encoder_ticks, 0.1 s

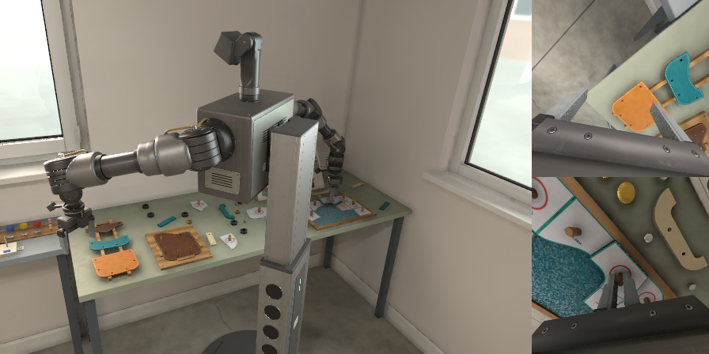R joints -11 79 -121 64 42 8 -97, -96 -733 41, 0 0 -100, 37 -93 0, 12. L joints 75 27 -97 70 -73 -8 133, 577 258 132, 0 0 -100, 0 -100 0, 110. Torso joints 840. Base. Camera -482 1143 970, 34 -85 -41, -92 -39 5
1924,2947,670,2780,2524,2142,949,12,2901,2351,945,2846,1223,1957,3562,110,840,0,0,2048

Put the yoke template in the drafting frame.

1922,2942,671,2772,2524,2142,950,0,2901,2351,945,2847,1222,1957,3563,110,840,0,0,2048
